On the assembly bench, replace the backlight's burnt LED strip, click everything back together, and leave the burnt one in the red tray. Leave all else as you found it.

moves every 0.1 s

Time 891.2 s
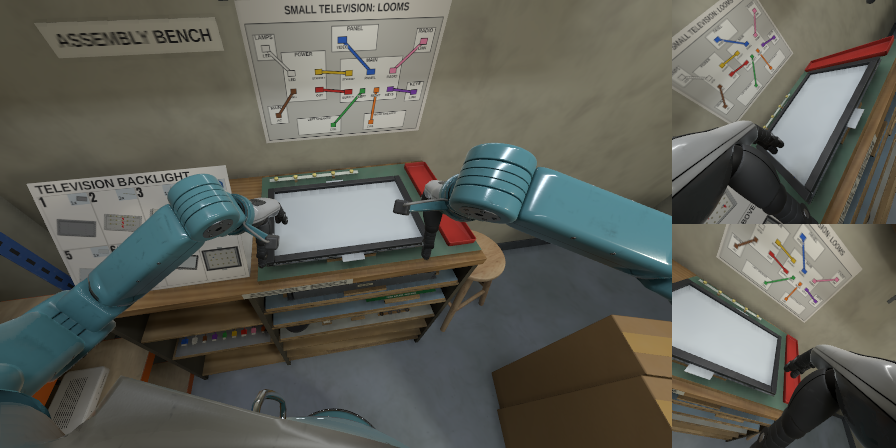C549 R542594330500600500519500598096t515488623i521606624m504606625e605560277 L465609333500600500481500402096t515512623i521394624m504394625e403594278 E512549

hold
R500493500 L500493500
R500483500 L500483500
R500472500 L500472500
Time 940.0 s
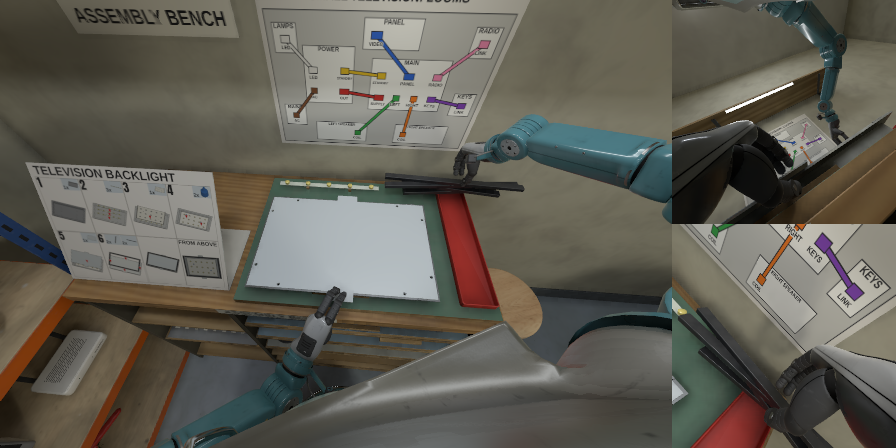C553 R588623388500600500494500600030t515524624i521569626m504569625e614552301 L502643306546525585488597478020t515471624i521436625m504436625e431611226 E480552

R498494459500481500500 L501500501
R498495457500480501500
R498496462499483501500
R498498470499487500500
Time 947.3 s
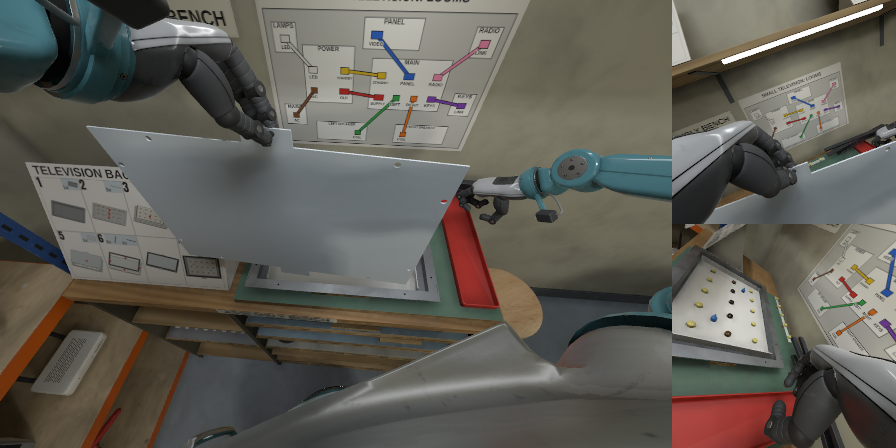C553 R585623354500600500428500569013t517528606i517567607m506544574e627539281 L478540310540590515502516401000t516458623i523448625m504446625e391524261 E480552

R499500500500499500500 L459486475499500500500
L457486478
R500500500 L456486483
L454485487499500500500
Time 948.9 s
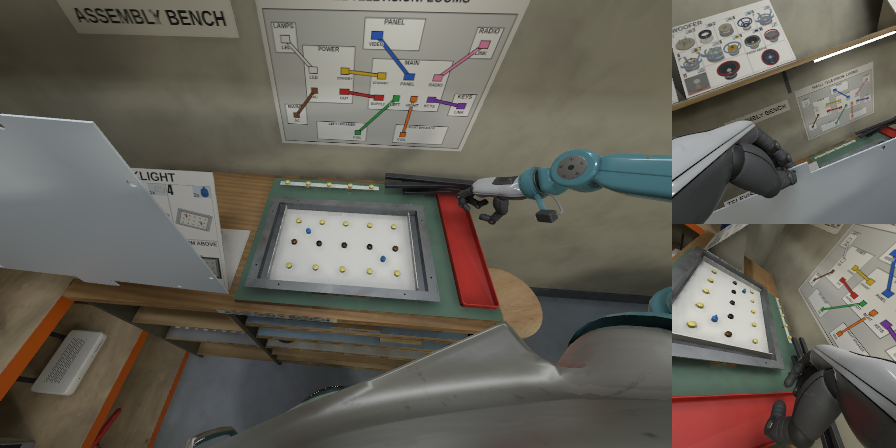C553 R585623354500600500427500569013t517528606i517567607m506544574e627539282 L401518293540590514502515401000t515458623i522447625m504446625e370531214 E480552

L471491498
L476493498
L481494499
L486495499
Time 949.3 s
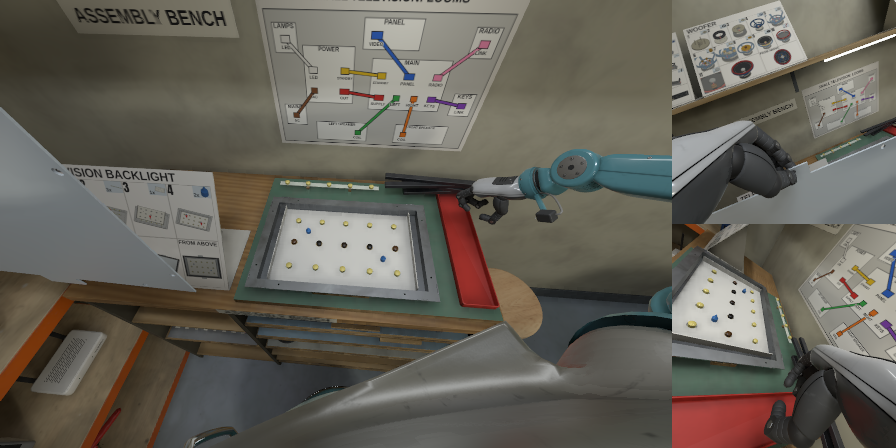C553 R585623354500600500427500569013t517528606i517567607m506544574e627539282 L390515292540590514502515401000t515458623i522447625m504446625e370530215 E480552

L491496500
L495498500
L498499500
hold
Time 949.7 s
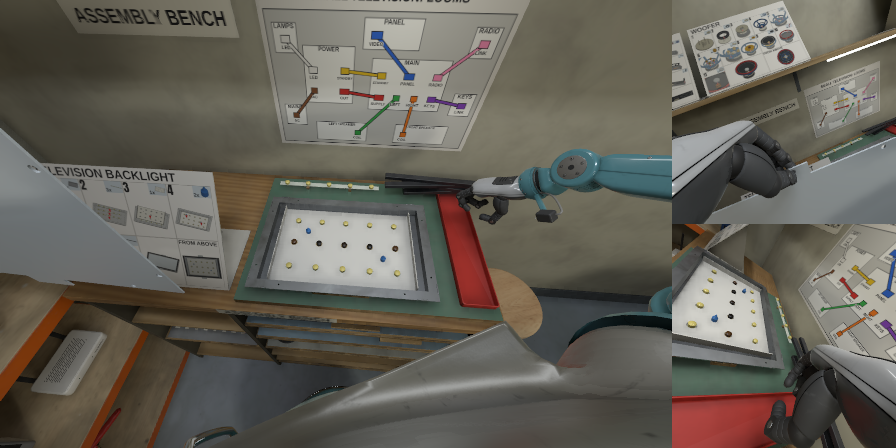C553 R585623354500600500427500569013t517528606i517567607m506544574e627539282 L388514292540591514502515401000t515458623i522447625m504446625e370530215 E480552

hold
R489502496500496501500
R476504492500492501500
R463506489500487501500 Lt504475488
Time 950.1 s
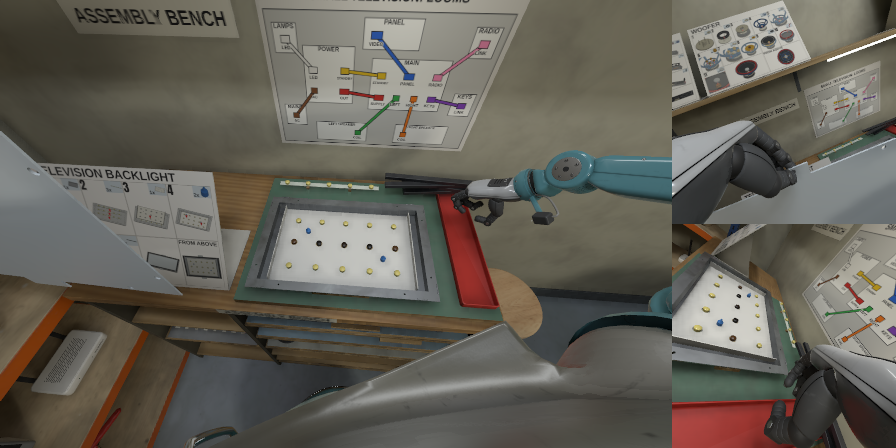C553 R580624352499600500424499564013t517528606i517567607m506544574e627540282 L388514292540591514502515401000t515458623i522447625m504446625e370530215 E480552

R456507487501484501500
R452508486501483501500
R451508486500483502500
R451508486500482502500
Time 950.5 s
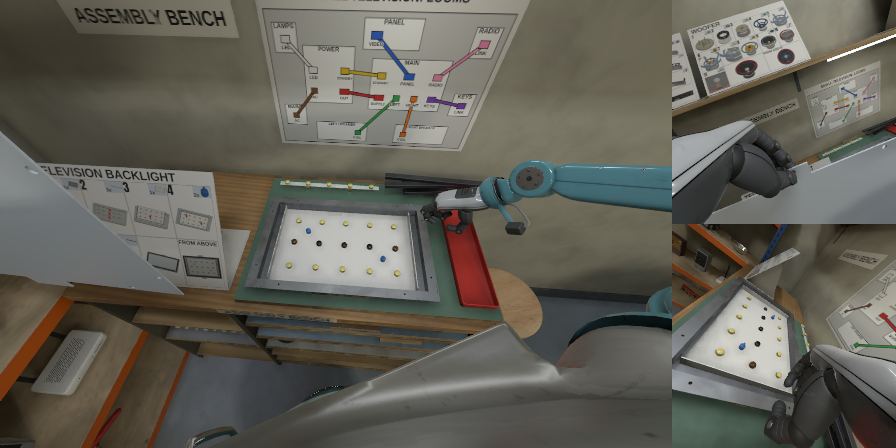C553 R563627347498600501412498547013t517528606i517567607m506544574e624545288 L388514292540591514502515401000t515458623i522448625m504446625e370530215 E480552

R452508485501482502500e487514520
R452508485501483502500
R453507486501483501500
R458509487500484501500
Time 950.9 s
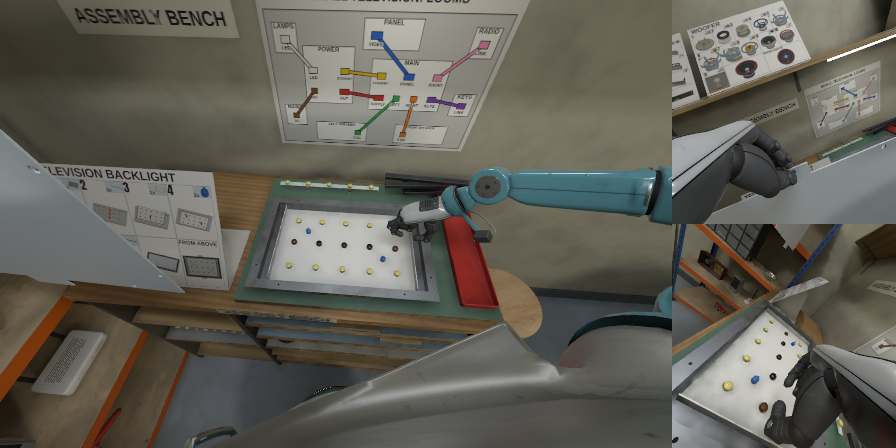C553 R541631340495600501402495520013t517528606i517567607m506544574e617552297 L388514292540591514502515401000t515458623i522448625m504446625e370530215 E480552

R466511490500486501500
R477518493500491501500
R487524496
R494525498
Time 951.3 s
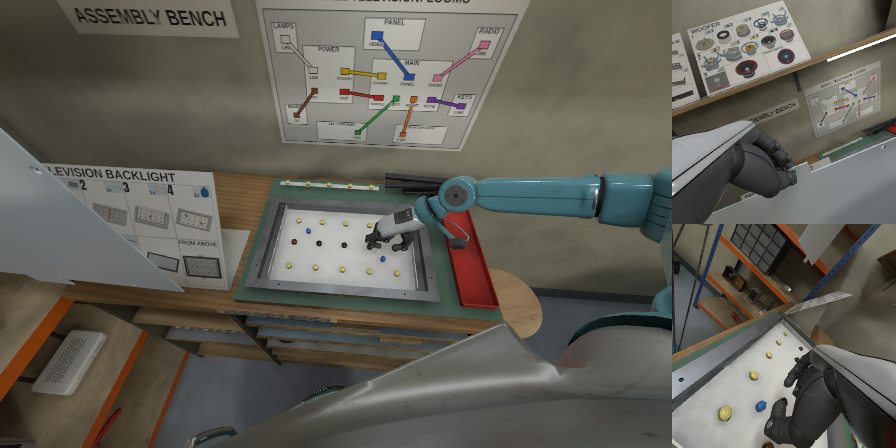C553 R530638336494600500400494506013t517528606i517567607m506544574e610559303 L388514292540591514502515401000t515458623i522448625m504446625e370530215 E480552

R498521499
R500512500
hold
hold
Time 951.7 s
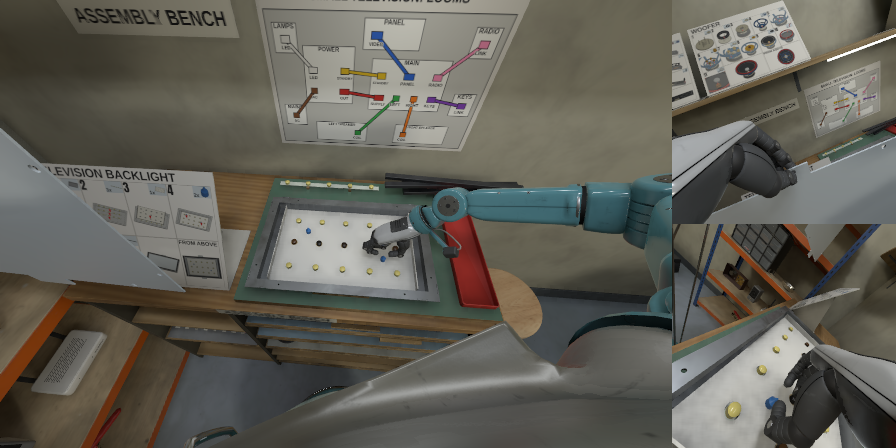C553 R529644336494600500400494507013t517528606i517567607m506544574e609562303 L388514292540591514502515401000t515458623i522448625m504446625e370530215 E480552

hold
R500507500
R501513500
R501516499
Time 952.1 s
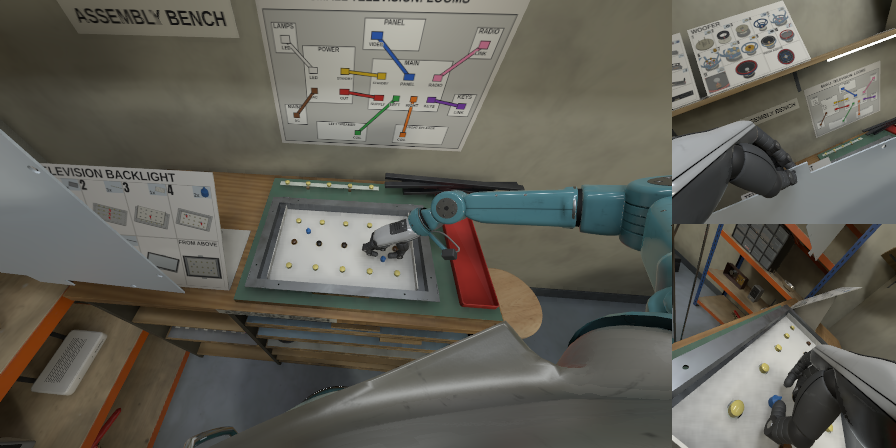C553 R529646336494600500400494507013t517528606i517567607m506544574e608563303 L388514292540591514502515401000t515458623i522448625m504446625e370530215 E480552

R501514500e496504503
R500509499 Li497520490m501512493
hold
R500500499500499500500
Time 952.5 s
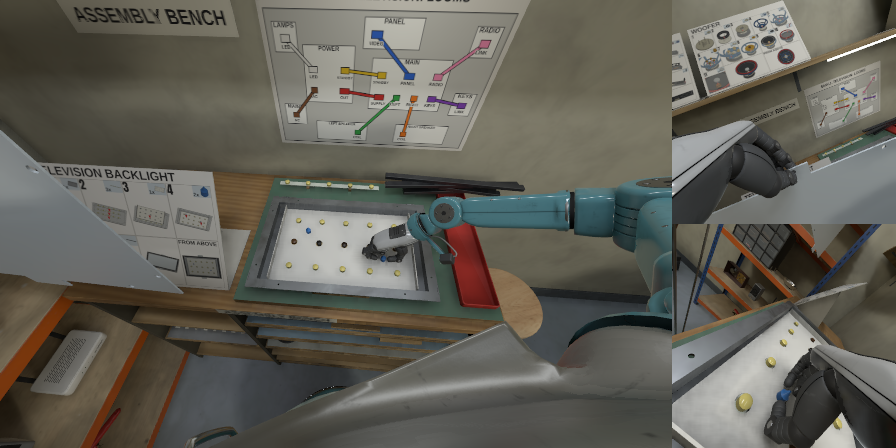C553 R530650336494600500400494507013t517528606i517567607m506544574e607564304 L388514292540591514502515401000t515458623i522448625m504446625e370530216 E480552

hold
hold
hold
Rt500505501i500496501
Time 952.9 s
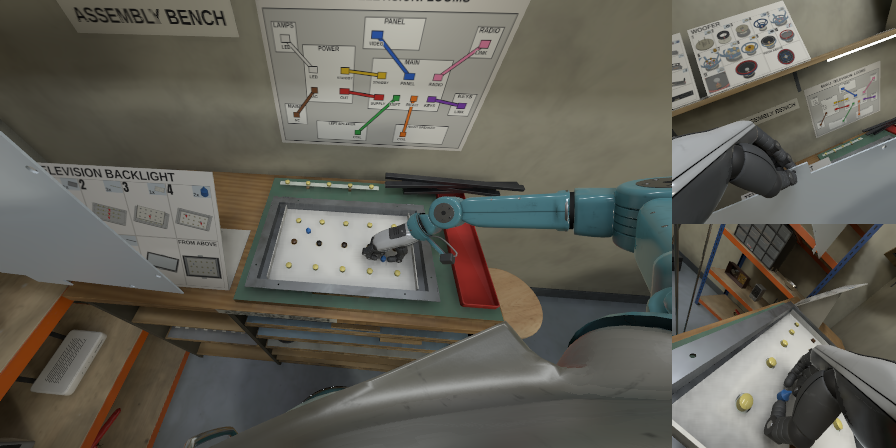C553 R530650336494600500400494506013t517528606i517567607m506544574e607564304 L388514292540591514502515401000t515458623i522448625m504446625e370530216 E480552

hold
Rt500504500i500495500
Ri501494500
Rt500497500i501494500
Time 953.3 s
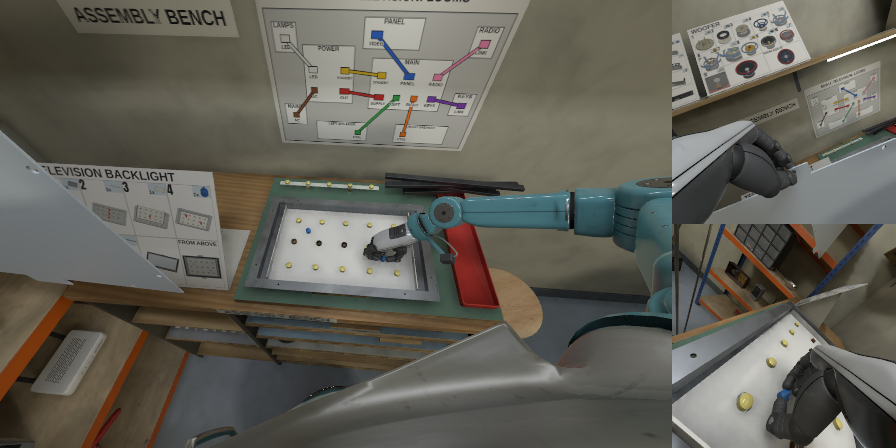C553 R530650336494600500400494506007t517532607i518563608m506543574e607564304 L388514292540591514502515401000t515458623i522448625m504446625e370530216 E480552

Rt500496500i501495500
Ri500494499
Ri500494499
Rt501500500i500499499
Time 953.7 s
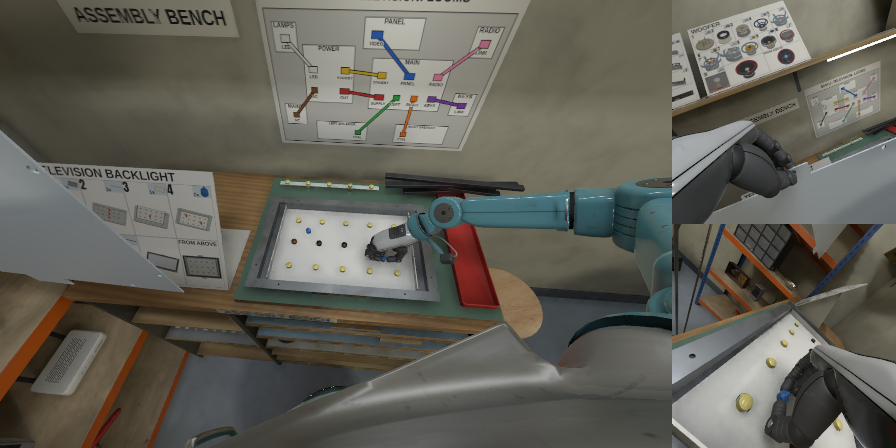C553 R530650336494600500400494506006t517529606i518557608m506543574e607564304 L388514292540591514502515401000t515458623i522448625m504446625e370530216 E480552

Rt501505499i501497498m500500499
Rt501511496i502492494m501500497
Rt501514494i503487492
R501498500m500500497
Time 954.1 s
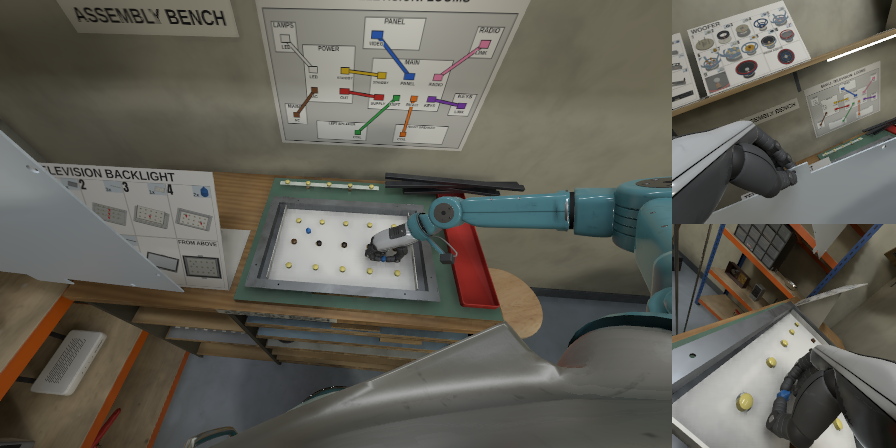C553 R530650336494600500400494506003t518532606i519557608m507543572e607564304 L388514292540591514502515401000t515458623i522448625m504446625e370530216 E480552

R500495500i503486492m500500497
R500489501t501509495i503488493m500500497
R500481501t500510494i503486491m500500497
R505476498t501512493i504484490m500500497
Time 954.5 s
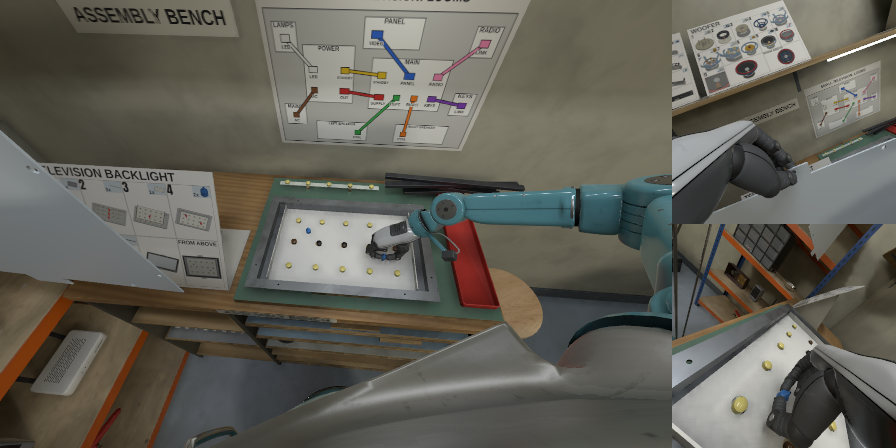C553 R530647336494600500400494506002t519533607i518557609m507544569e608562304 L388514292540591514502515401000t515458623i522448625m504446625e370530215 E480552

R513476492t500511493i503485490m500500497
R525481485t500507496i503489493m500500497
R537490479t499506496m500500497
R545498474t500507496i500488493m500501498
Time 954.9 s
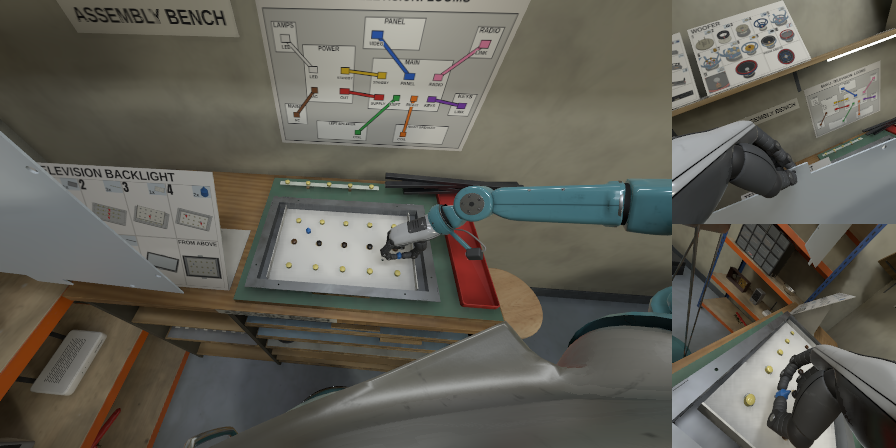C553 R540638331494600501400494506001t518533606i525555609m507544564e617554297 L388514292540591514502515401000t515458623i522448625m504446625e370530216 E480552

R546500474t501509495i496488492m500501498 Lt505475488i497520489
R539503478t503510494i496488491m500501499
R526509485t504512493i496486490
R514510492500500500500t504513492i500483488
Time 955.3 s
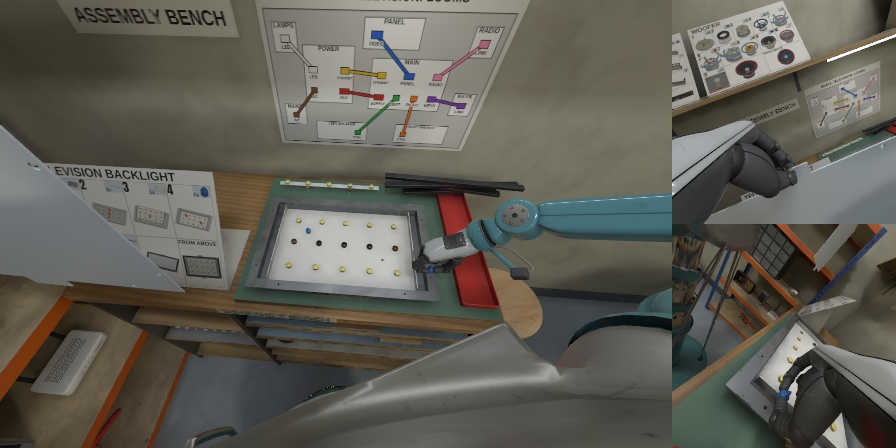C553 R556639322494600501400494506002t518533607i519557609m506545563e624547287 L388514292540591514502515401000t515458623i521448625m504447625e370530216 E480552

R506506497i504483488
Rt500510494i503486491
Rt499505496i502490493m500501499
hold
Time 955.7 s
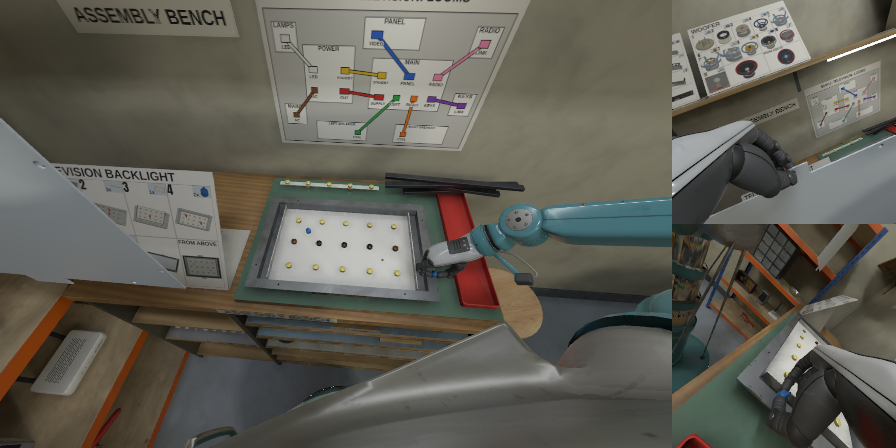C553 R557641321494600501400494506003t519533607i518557609m506545563e624547287 L388514292540591514502515401000t515458623i521448625m504447625e370530216 E480552

hold
R500504500i502490494
R500507500
R500509500
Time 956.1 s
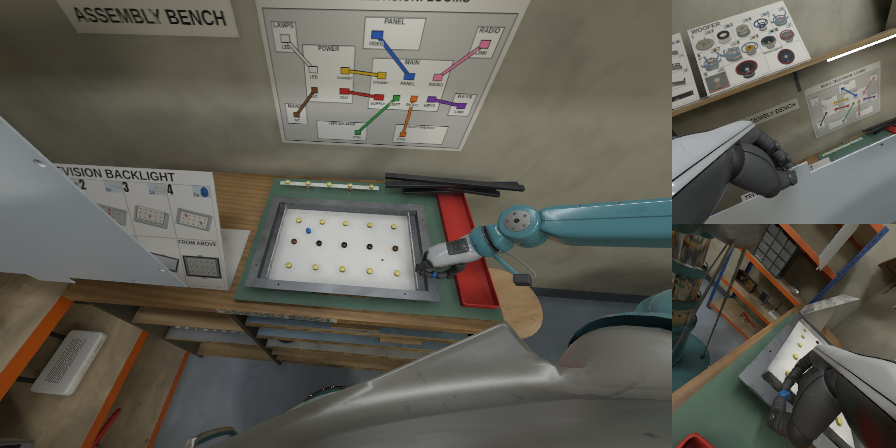C553 R557642321494600501400494506003t519533607i518557609m506546562e624548287 L388514292540591514502515401000t515458623i521448625m504447625e370530216 E480552

R500508500
hold
hold
Rt500504498i502491495m500500501
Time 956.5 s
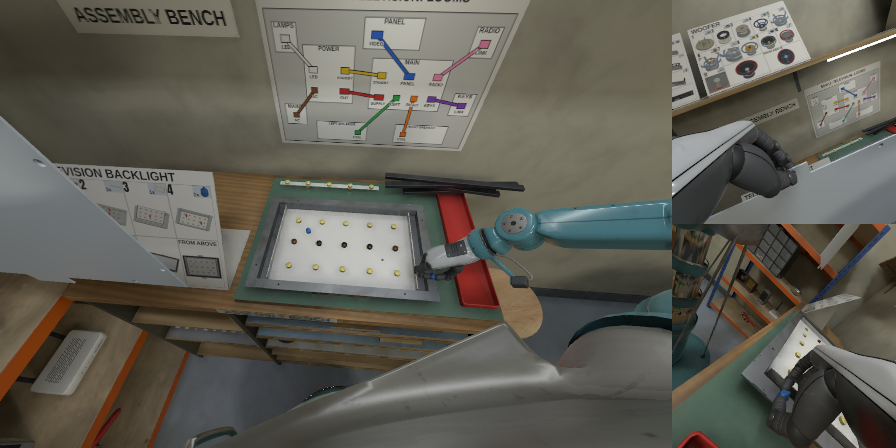C553 R557644321494600501400494506003t519533607i518557609m506546562e623549288 L388514292540591514502515401000t515458623i521448625m504447625e370530216 E480552

Rt500502499i501497498m500500501 L500499500
Rt500499500i500501500m500500499
Rt500498500m500500499
Rt500497501i499502500
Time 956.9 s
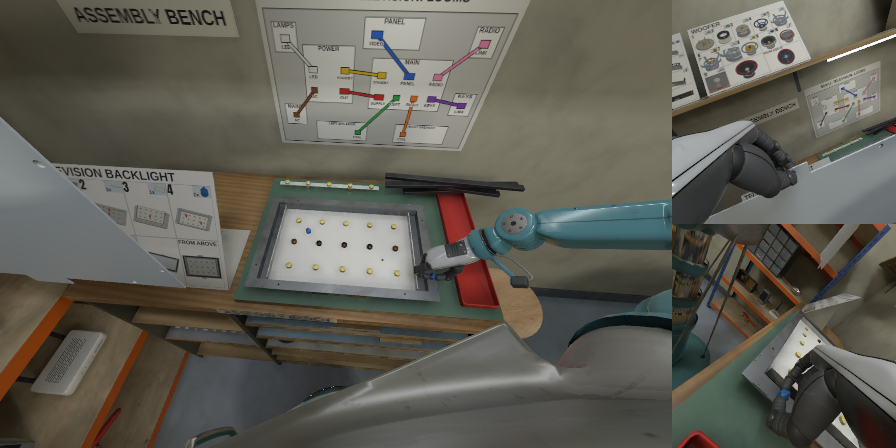C553 R557644321494600501400494506005t519532607i518558609m506546562e623549288 L388514292540591514502515401000t515458623i521448625m504447625e370530216 E480552

Rt500497501i499503500
Rt499494500i499508499m500499503
Rt498492499i499509499m500498507
Rt498492499i500506499m500498508
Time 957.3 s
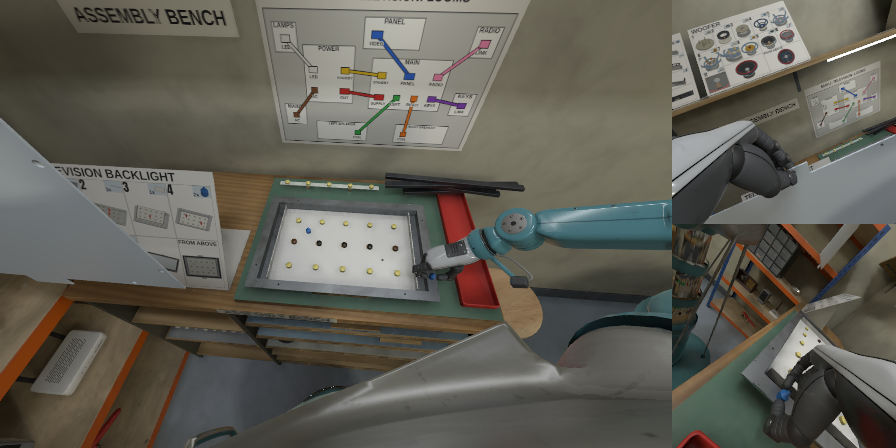C553 R557644321494600501400494506013t518526607i517565608m506544565e623549288 L388514292540591514502515401000t515458623i521448625m504447625e370530216 E480552

Rt499497500i500502500m500499507
R500498500t500502500m500500506
R499488501t500504500
R496477503
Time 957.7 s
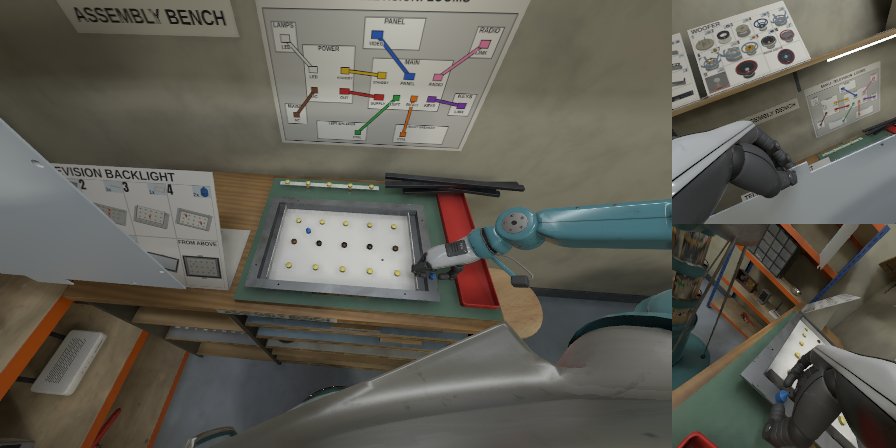C553 R557642321494600501400494506015t518525606i517567608m506543573e624548287 L388514292540591514502515401000t515458623i521448625m504447625e370530216 E480552

R482477509t500502500m500500501
R467484516
R457493521
R454498523e478520529
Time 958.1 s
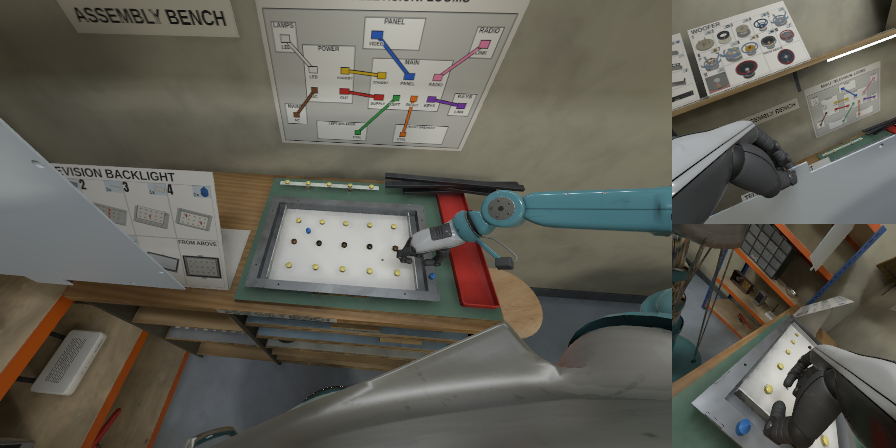C553 R545635327494600501400494506013t517527606i517567608m506543574e621551292 L388514292540591514502515401000t515458623i521448625m504447625e370530216 E480552

R453500523 Lt504475488m501512492
R452499523
R453500523
R453499524
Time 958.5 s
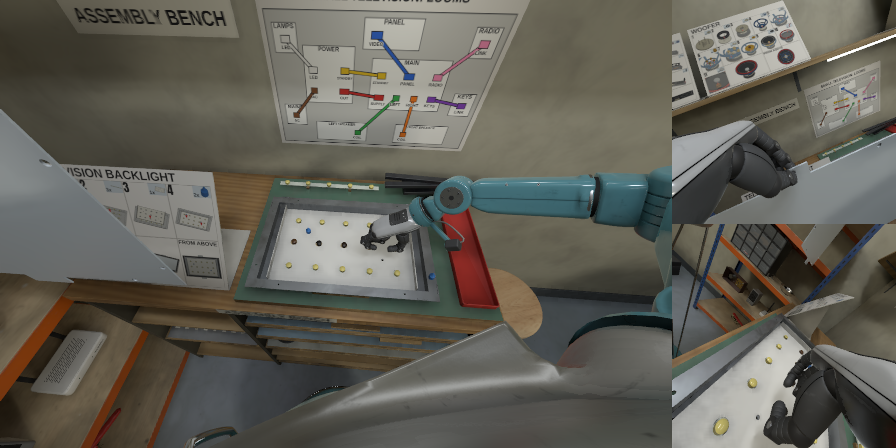C553 R525636336494600500400494506013t517527606i517567608m506543574e608560305 L388514292540591514502515401000t515458624i521448625m504447624e370530216 E480552

R453500523500500500500
R453500523
R453500523e458509524
R453500523e456506522
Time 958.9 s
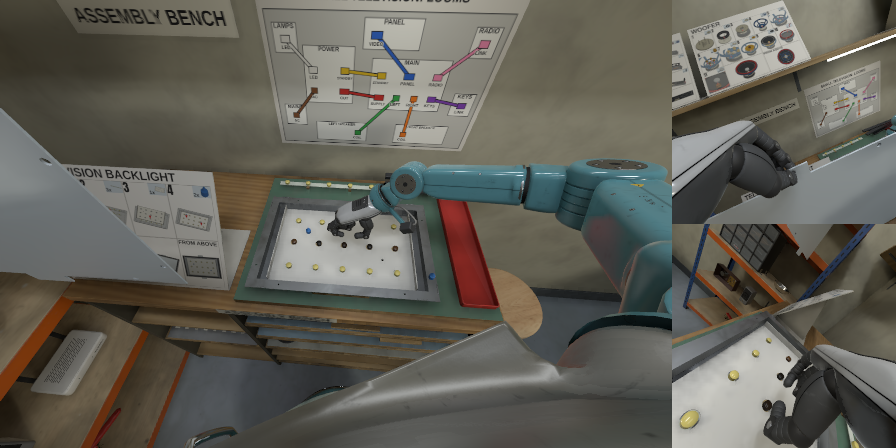C553 R505636346494600500400494506013t517527606i517567608m506543574e591565315 L388514292540591514502515401000t515458624i521448625m504447624e370530216 E480552

R453499523
R453500522
R456506521
R462512519
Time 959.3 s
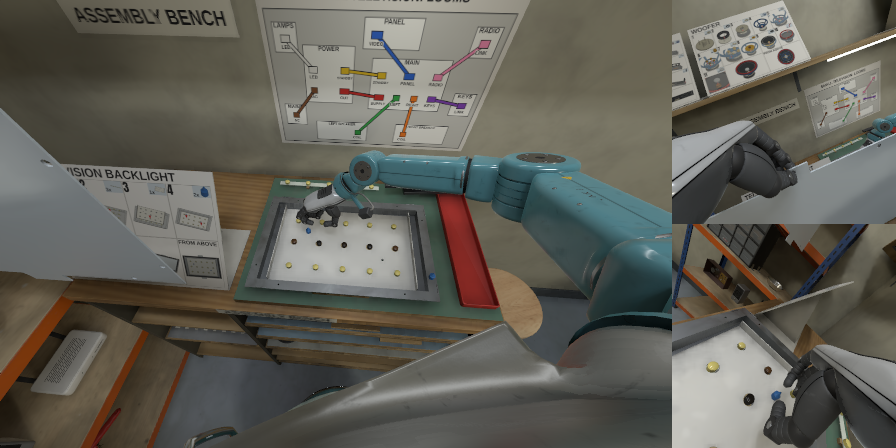C553 R485636355494600500400494506013t517527606i517567608m506543574e571569321 L388514292540591514502515401000t515458624i521448625m504447624e370530216 E480552

R476519512
R489521506 Lt503475488m501511493
R498515502
Lm500510494
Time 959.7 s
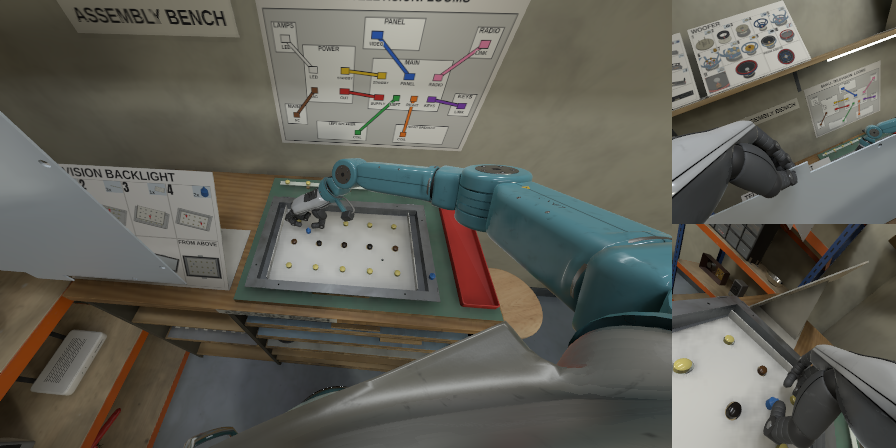C553 R478644358494600500400494506013t517527606i517567608m506543574e560573320 L388514292540591514502515401000t516458624i521448625m507447624e370530216 E480552

Lm498509495
hold
hold
R500506499 Lt504475488m499511494
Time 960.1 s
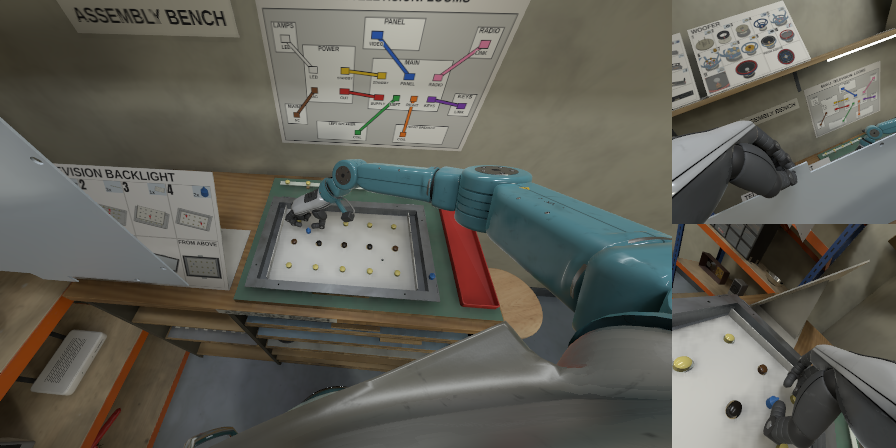C553 R478644358494600500400494506013t517527606i517567608m506543574e560573320 L388514292540591514502515401000t515458623i521448625m505447624e370530216 E480552

R500512499
R500515499
R501513500 Lm501512493
R501508500
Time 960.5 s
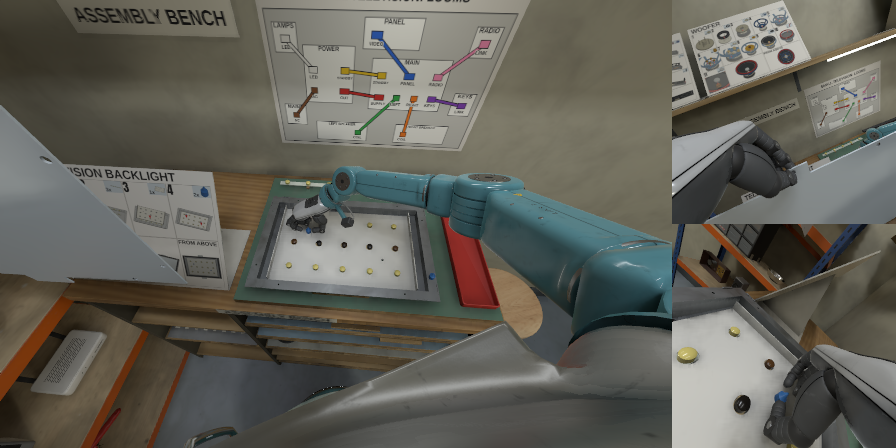C553 R478649358494600500400494506013t517527606i517567608m506543574e558576319 L388514292540591514502515401000t515458624i521448625m502447624e370530216 E480552

R500503499500501500500
Lm504513492
R500500500
hold
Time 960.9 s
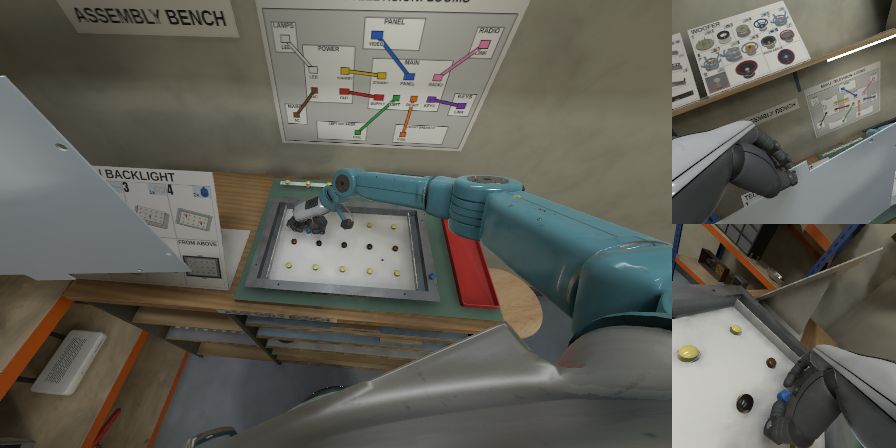C553 R478650358494600500400494507013t517527606i517567608m506543574e558577318 L388514292540591514502515401000t516459624i521448625m502449624e370530216 E480552

Rt500504500i500495500 Lt503474488m502510494
hold
Ri500495500
Rt500502500i501495500 Lm501509495
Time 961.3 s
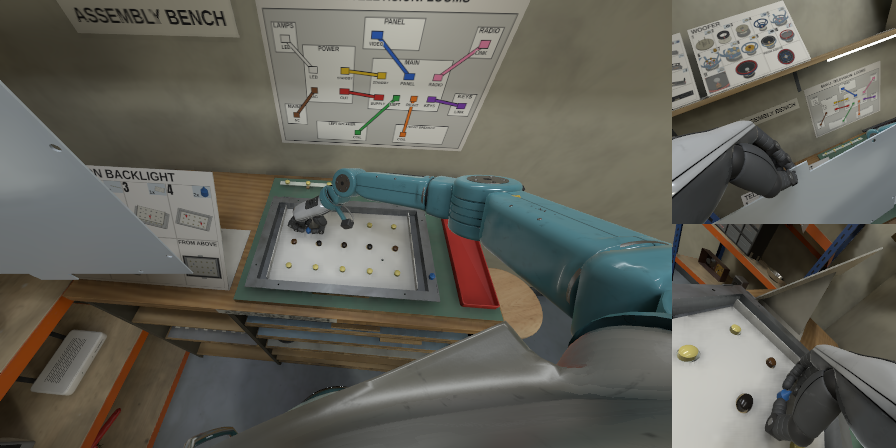C553 R478650358494600500400494507007t518531606i518562608m507543574e558577318 L388514292540591514502515401000t516459624i521448625m504448624e370530216 E480552

Rt500502500i501495500
Rt500498500i501495499
Rt500497500i501495500
Rt500502499i500497498
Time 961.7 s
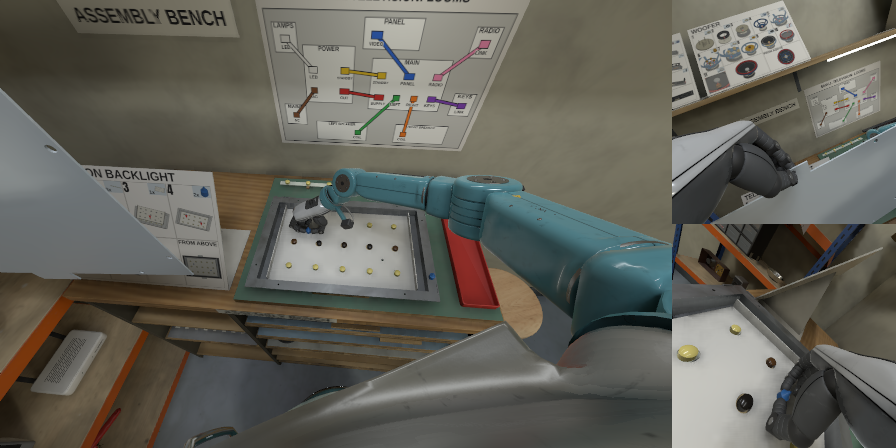C553 R478650358494600500400494507005t517530606i519557608m507543574e558577318 L388514292540591514502515401000t516459624i521448625m505448624e370530216 E480552

Rt501508497i501493496m500500498
Rt501509497m500500497
R501498500m500500497
R500494500t501507497i502492496m500500497
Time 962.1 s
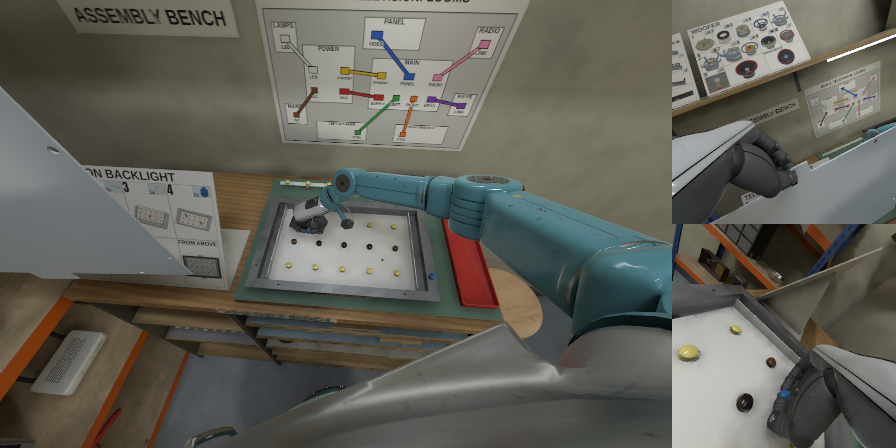C553 R478650358494600500400494507003t518533606i518557608m507544571e558577318 L388514292540591514502515401000t516459624i521448625m506448624e370530216 E480552

R500488500m500500497 Lm499508495
R500479500t501508496i502490494m500500497
R507474501t501510494i502488492m500500497e515483507
R520476501t500506496i500491494m500500497 Lm501510494
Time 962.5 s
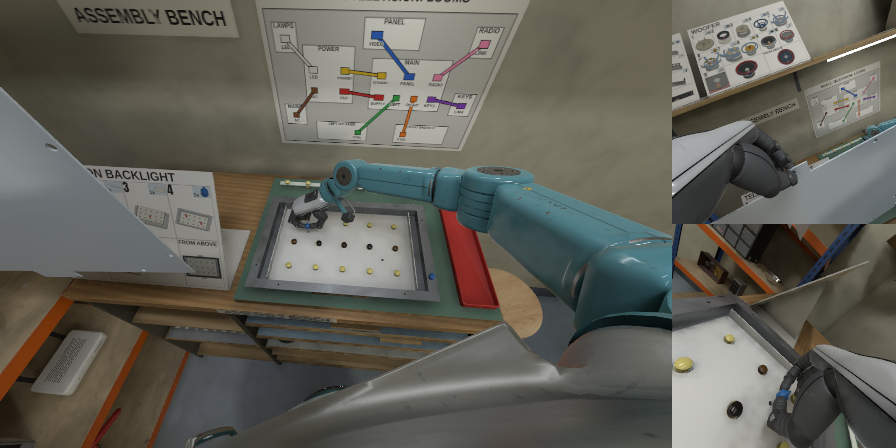C553 R479643358494600501400494507002t518533607i519557609m507544568e562573320 L388514292540591514502515401000t516459624i521448625m504448624e370530216 E480552

R535483503t500507496i501491494m500500497
R548492503t500509495i502489493m500500497
R554498504t501511494i503487492
R556500504t501512493i503486491m500501498 Lm500509495
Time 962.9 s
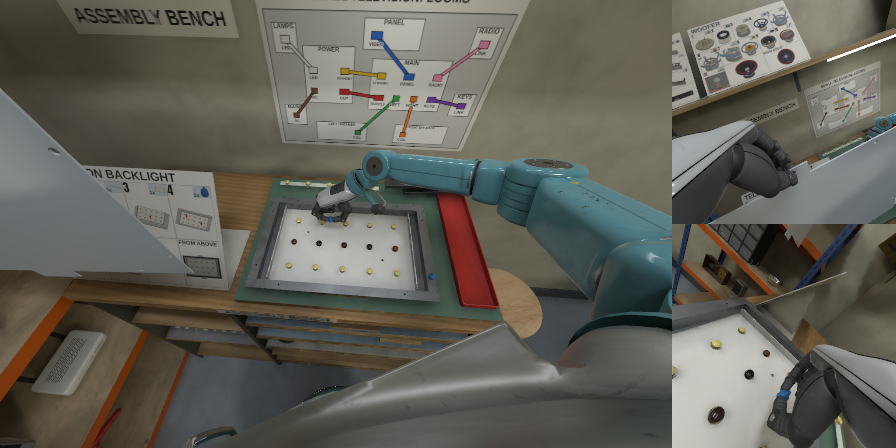C553 R497638360494600501400494507002t518533607i518557609m507544564e578569319 L388514292540591514502515401000t516459624i521448625m505448624e370530215 E480552

R556500504t501514492i504485490e537493488
R556500504t500512493i503486491m500501499
R556500504i503487491
R556501504t500507496i502490494m500501499
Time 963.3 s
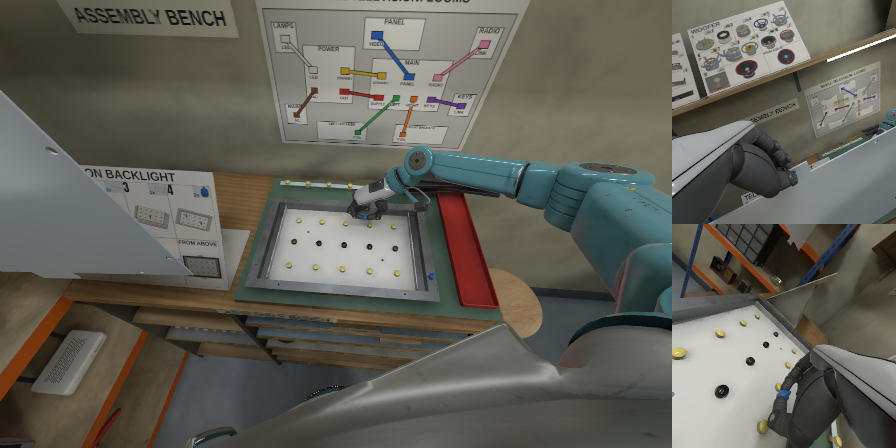C553 R521638362494600501400494507003t518533607i518557608m507545563e593567313 L388514292540591514502515401000t516459624i521448625m505448624e370530215 E480552

R556500505t500506497i502491495
R556500505
R556500505
R556500504e515492491
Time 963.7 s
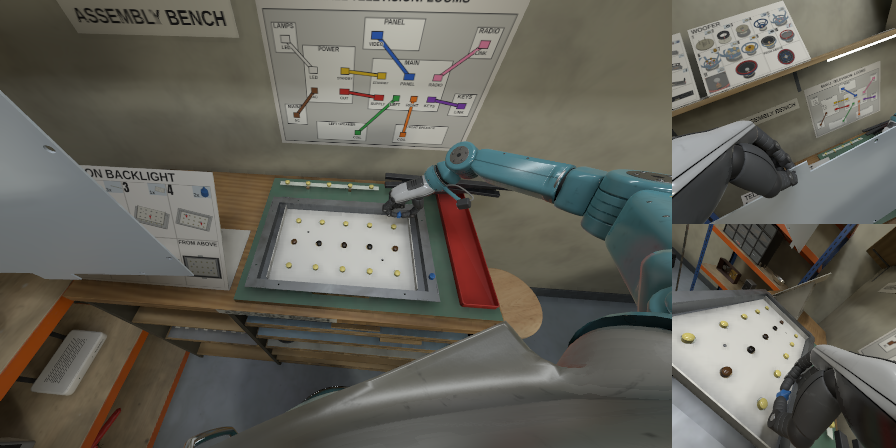C553 R545638364494600500400494507003t518533607i519557609m507546562e602565307 L388514292540591514502515401000t516459624i521448625m505448624e370530215 E480552

R547503503
R533508503
R518510502500500499500t500507496i501490494m500499501
R507506501t500506496i501491494
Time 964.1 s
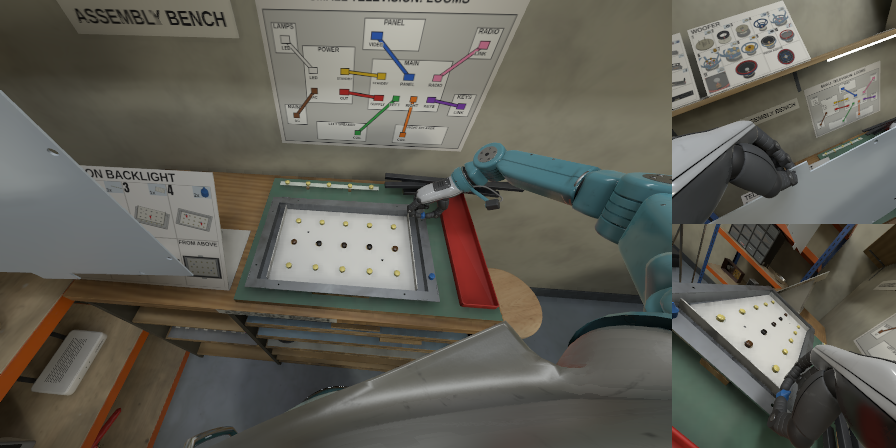C553 R559641366494600500400494507003t518533607i518557609m507545562e605565306 L388514292540591514502515401000t516459624i521448625m505448624e370530215 E480552

hold
hold
R500504500
R500508500
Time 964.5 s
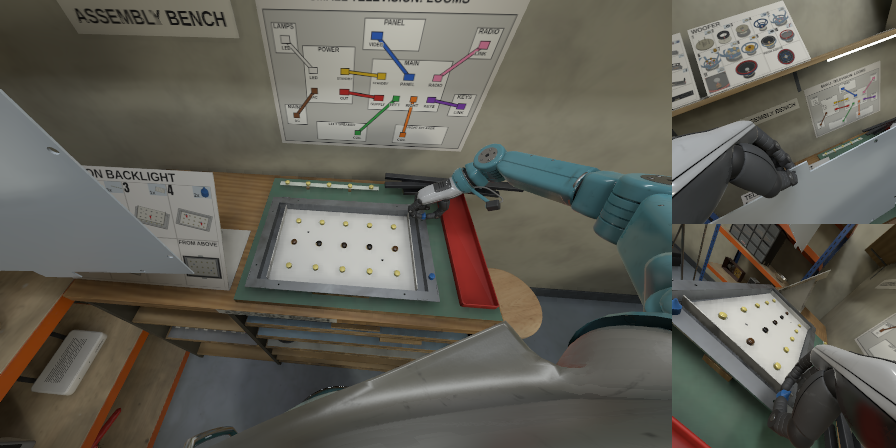C553 R560641366494600500400494507003t518533606i518557608m507545563e604565306 L388514292540591514502515401000t516459624i521448625m505448624e370530215 E480552

R500510499
R500508499
R500505500
hold
